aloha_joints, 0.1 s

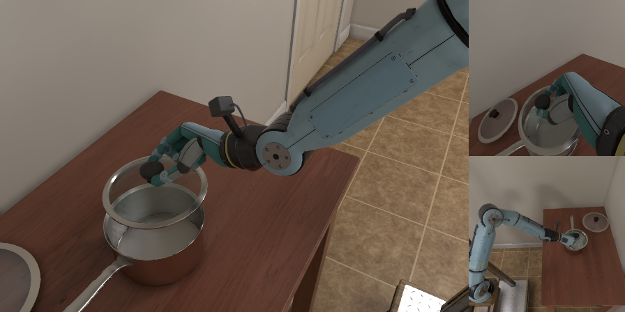R joints -62 38 -31 112 45 -25 58, 850 304 192, 57 60 -56, 72 -69 0, 20, tips 16 22 124, 14 69 125, 6 45 63, -10 43 56, -22 41 51. Torso joints 548. Camera 491 678 673, 37 -65 -67, -87 -49 0
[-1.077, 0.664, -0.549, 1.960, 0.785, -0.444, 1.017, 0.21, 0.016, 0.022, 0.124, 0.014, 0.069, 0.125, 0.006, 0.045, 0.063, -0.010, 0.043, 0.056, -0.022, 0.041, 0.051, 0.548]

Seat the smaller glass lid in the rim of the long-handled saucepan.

[-1.106, 0.693, -0.551, 1.931, 0.831, -0.436, 0.997, 0.05, 0.019, 0.045, 0.118, 0.019, 0.047, 0.118, 0.006, 0.045, 0.063, -0.011, 0.043, 0.056, -0.021, 0.041, 0.051, 0.548]
